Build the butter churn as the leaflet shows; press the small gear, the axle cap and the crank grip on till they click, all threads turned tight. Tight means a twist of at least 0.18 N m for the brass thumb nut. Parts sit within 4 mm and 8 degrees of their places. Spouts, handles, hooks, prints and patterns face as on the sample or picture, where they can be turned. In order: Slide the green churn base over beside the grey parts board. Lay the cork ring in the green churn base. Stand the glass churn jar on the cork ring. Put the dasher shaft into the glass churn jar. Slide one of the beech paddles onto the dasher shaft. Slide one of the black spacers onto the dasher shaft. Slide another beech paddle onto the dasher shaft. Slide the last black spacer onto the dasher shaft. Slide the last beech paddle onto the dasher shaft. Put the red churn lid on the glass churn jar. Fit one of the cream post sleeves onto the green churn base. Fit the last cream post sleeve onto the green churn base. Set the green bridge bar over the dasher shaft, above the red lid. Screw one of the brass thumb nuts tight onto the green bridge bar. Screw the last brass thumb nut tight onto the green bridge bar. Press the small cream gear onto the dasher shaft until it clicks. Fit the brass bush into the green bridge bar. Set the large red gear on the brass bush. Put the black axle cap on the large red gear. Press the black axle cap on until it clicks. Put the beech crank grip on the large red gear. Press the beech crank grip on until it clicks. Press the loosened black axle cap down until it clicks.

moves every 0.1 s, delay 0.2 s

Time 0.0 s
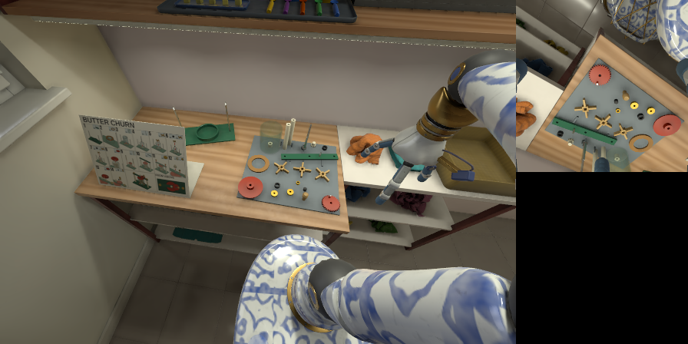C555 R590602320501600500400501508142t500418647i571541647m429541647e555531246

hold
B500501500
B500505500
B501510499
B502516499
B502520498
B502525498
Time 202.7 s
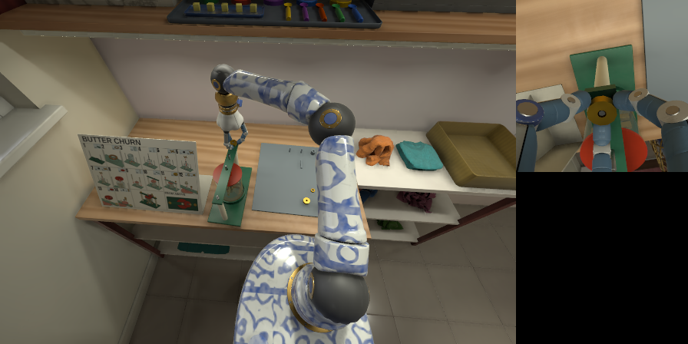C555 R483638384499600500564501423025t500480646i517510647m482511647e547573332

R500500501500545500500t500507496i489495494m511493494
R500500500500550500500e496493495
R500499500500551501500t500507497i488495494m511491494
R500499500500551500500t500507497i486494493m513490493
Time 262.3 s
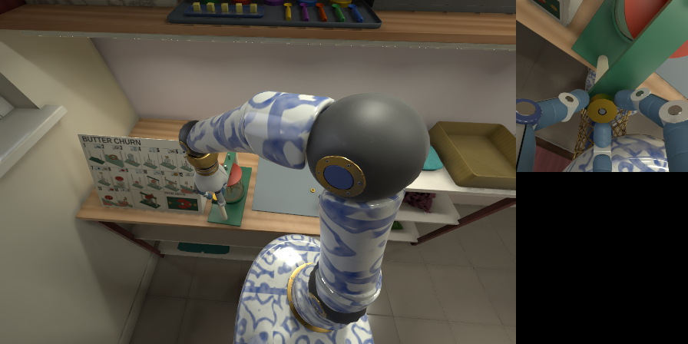C555 R474637325499600500598501521031t500476646i520512646m480512646e531534281

R500500500500446501500m498501501
R500500500500447500500i501501500
R500500500500446500500
R500500500500446501500
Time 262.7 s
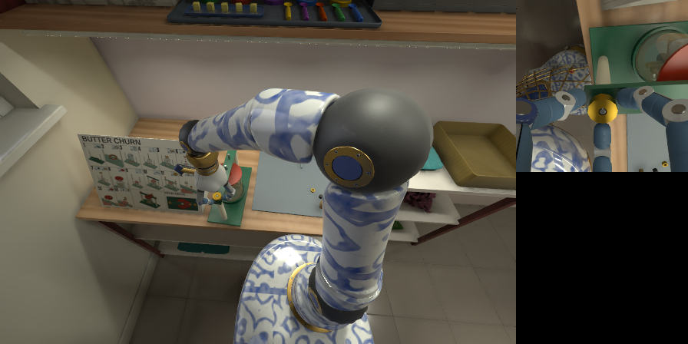C555 R474637325499600499541501591035t500474646i522513646m478513647e533534283

R501500500500447501500i501500500
R501500500500447500500
R500500500500446500500
R500500501500446500500
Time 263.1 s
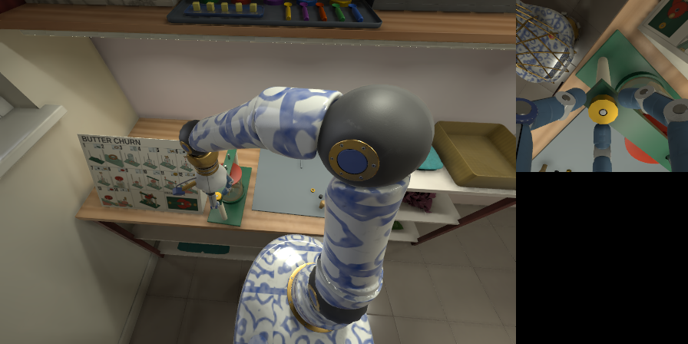C555 R474637324499600499471501596036t500474646i523513646m478513647e534535285

R500500500500447500500e507502508
R500500500500446501500
R501499500500446501500
R501500500500447500500
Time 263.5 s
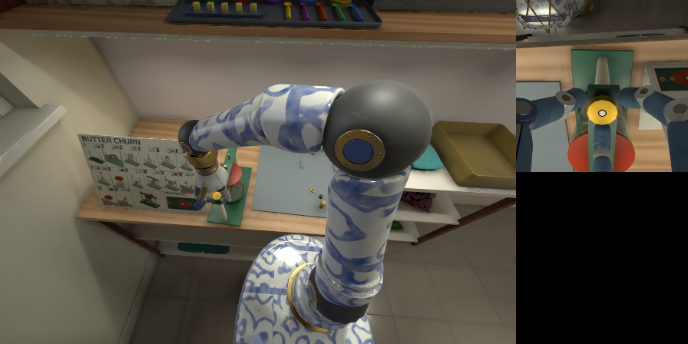C555 R474637325499600499406499533036t500474646i523513646m478513647e537536288

R500500500500447500500
R500500500500446501500e509504513
R500500500501446501500
R500500500501447500500
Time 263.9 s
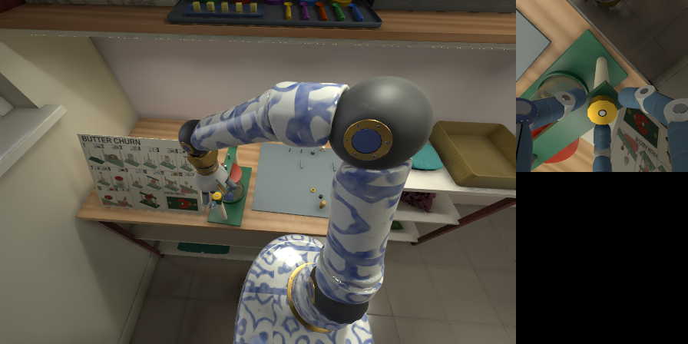C555 R474637325499600499407498462036t500474646i523513646m478513647e540537292

R500500500500447500500
R500500501500447500500
R501500500500446500500e513511521
R500500500500446500500
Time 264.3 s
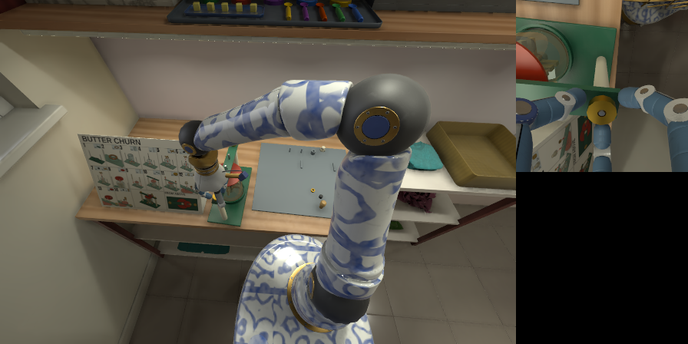C555 R474637325499600499465499406036t500474646i523513646m478513647e544540299

R500500500500447500500
R500500500500447500500
R500500500500447500500
R500500500500446500500
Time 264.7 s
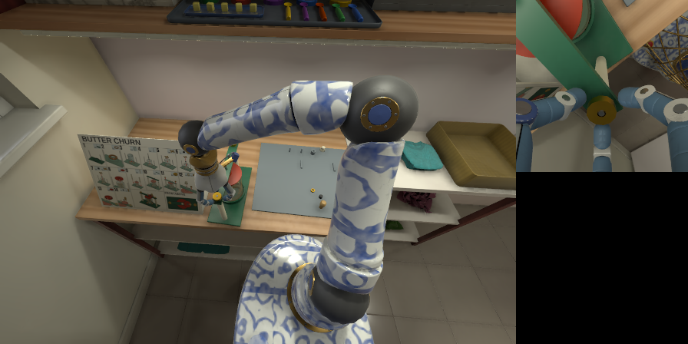C555 R474637325499600499545500411036t500474646i523513646m478513647e550546309

R500500500500449501500t500502500i498499500m503498500
R501500500500463501500t500505500i496498500m505497500
R501500500500478500500
Rt500505500i496498500m505497500
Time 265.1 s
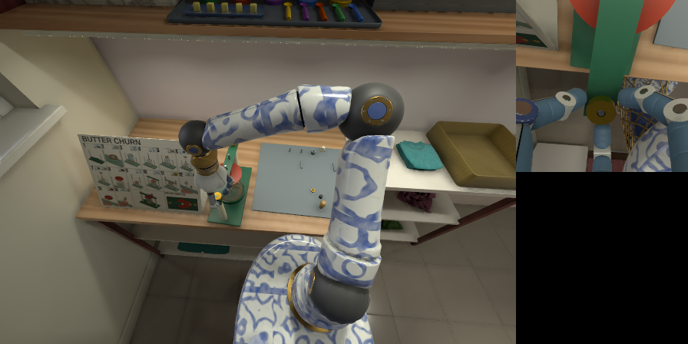C555 R474637325498600499593501463031t500477646i521512646m480512647e553554317

R500500500500500500500t500499500i496498500
R500500500500508500500t500499500i496498500m500499499
R500500500500517500500t500505498i496498498m506496497
R500500500500532500500t500509497i492496496m511493495
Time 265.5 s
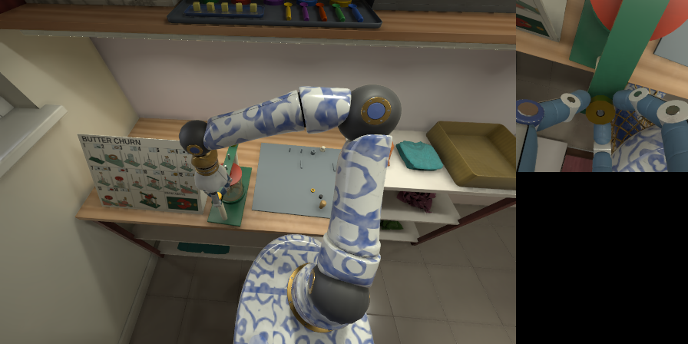C555 R474637325499600499593501462025t500478647i517510646m482511647e553554318

R500500499500544500500t500509496i492495495m512492494
R500499499500549500500t500508497i491495496
R500499500500550500500t500510496i489495494m512490493
R500499500500550500500t500511496i487495494m513489493
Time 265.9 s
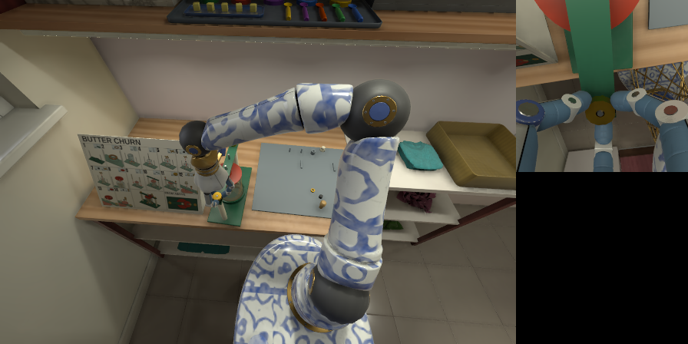C555 R474637324499600499557500418022t500480646i516508646m485511646e550547310

R500499500500550500500t500511495i487494493m514489492
R500499501500551499500
R500499501499550499500
R500499500500550500500
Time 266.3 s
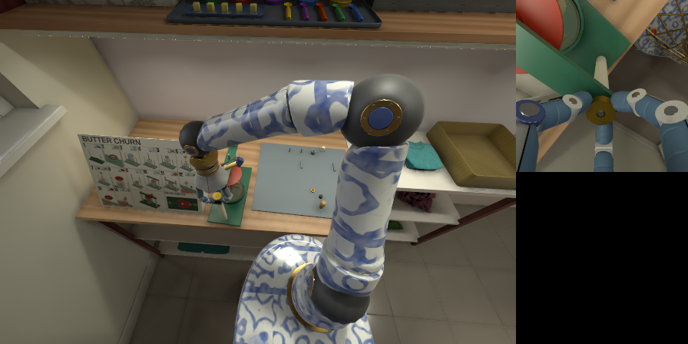C555 R474637325499600500483499401021t500481646i516509645m485512646e545541301

R500499500500550500500m513487492
R500499500500550500500
R501499501500550500500
R501499501500550499500
